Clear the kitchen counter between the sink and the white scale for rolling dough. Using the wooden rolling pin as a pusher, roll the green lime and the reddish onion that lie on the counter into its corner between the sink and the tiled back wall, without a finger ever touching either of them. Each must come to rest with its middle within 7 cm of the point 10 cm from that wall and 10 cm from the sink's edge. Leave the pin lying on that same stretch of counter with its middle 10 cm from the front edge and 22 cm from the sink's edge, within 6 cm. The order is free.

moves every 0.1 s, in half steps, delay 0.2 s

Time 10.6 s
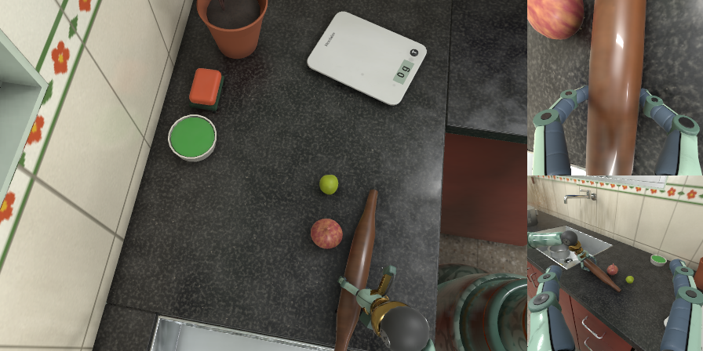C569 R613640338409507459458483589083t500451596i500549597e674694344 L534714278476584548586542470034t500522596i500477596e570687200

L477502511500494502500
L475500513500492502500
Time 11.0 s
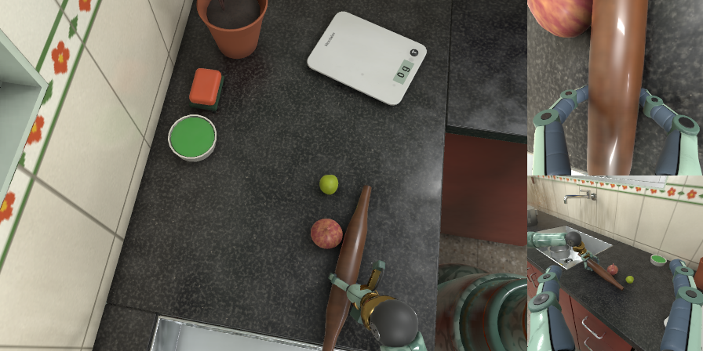C569 R613640338409507459458483589083t500450596i500549597e674694344 L529715280474585546586542472034t500522596i500477596e567687203

L472496516502478502500
L470498516500476502500e477502528
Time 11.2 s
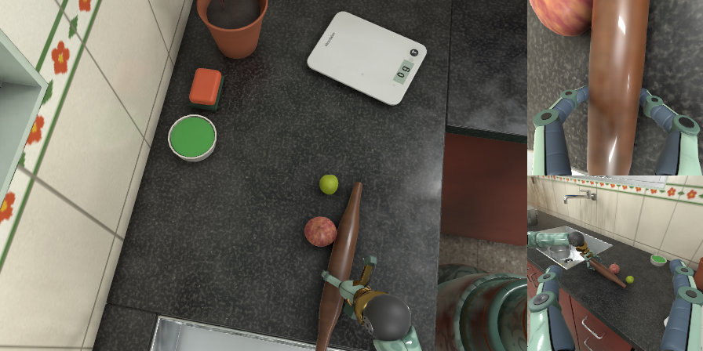C569 R613640338409507459458483589083t500450596i500549597e674694344 L526716282471585545587543476034t500522596i500477596e565687205

L470498514500476502500
L471496512502476502500
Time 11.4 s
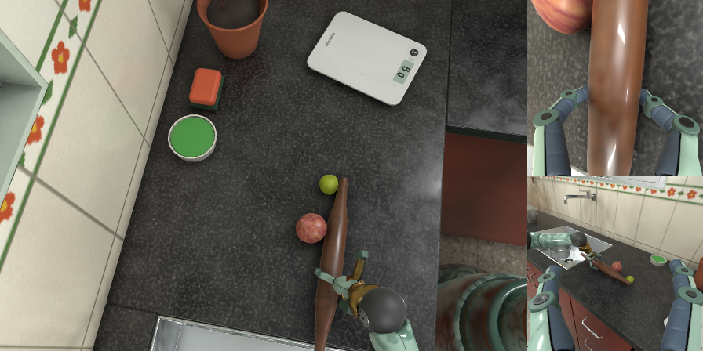C569 R613640338409507459458483589083t500450596i500549597e674694344 L523716283467584543588544483034t500522596i500477596e563688208

L475496511502478500500
L478496507500482500500
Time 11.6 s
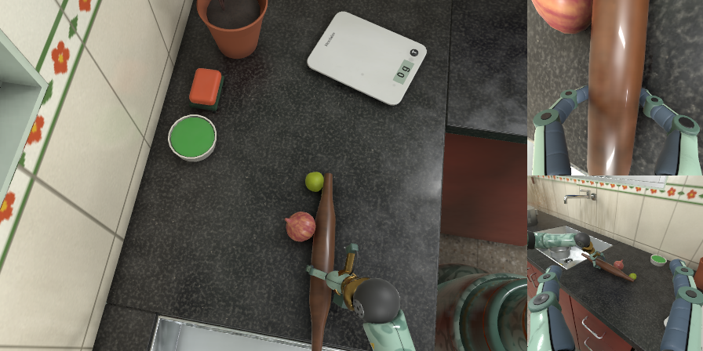C569 R613640338409507459458483589083t500450596i500549597e674694344 L519716285463584539589544490034t500522596i500477596e561688211

L483498504500486502500
L491498502500492502500
